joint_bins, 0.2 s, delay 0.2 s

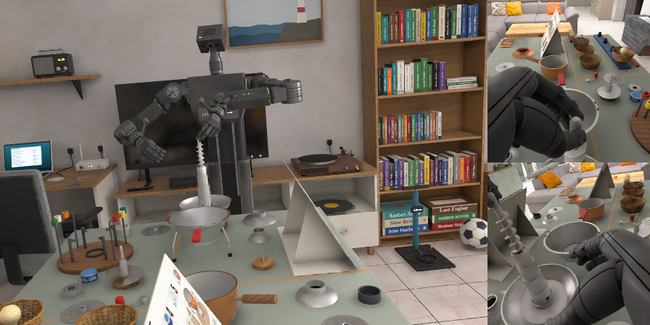R joints 13 55 -14 111 91 -50 27, 486 -196 1041, -11 78 -61, 99 15 0, 81, tips 13 -10 103, 18 89 104, 3 90 105, -11 90 102, -24 88 86. L joints 87 31 -93 112 33 -64 128, 566 -22 1107, 26 -60 -75, -94 -33 -6, 6, tips 13 -28 104, 20 -46 105, 5 -47 106, -9 -36 47, -19 -35 43. Torso joints 803. Base. Camera 2226 288 1348, -98 -9 -20, -7 99 -8

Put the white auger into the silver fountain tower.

127 127 128 127 128 129 126 255 128 128 128 128 128 128 128 128 128 128 128 128 128 128 128 118 126 122 122 113 134 135 0 128 128 128 128 128 128 128 128 128 128 128 128 128 128 128 131 128 128 128
